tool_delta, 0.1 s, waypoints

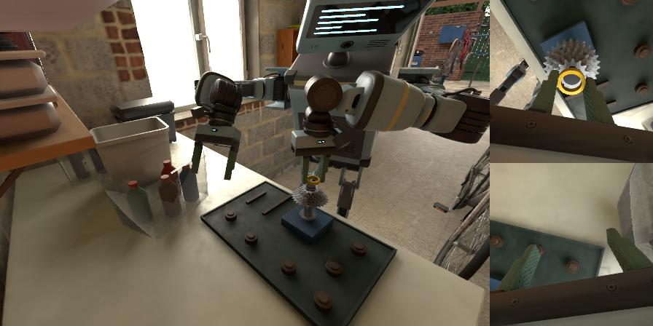R -102 290 510, -23 83 -51, -92 0 40, 90. L 159 305 488, 0 100 -1, -100 0 -5, 33. Base. Camera 480, -2 46 89, 100 5 0

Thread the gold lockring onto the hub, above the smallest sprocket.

R500500500500500500500 L496502509499500500489 B500500500
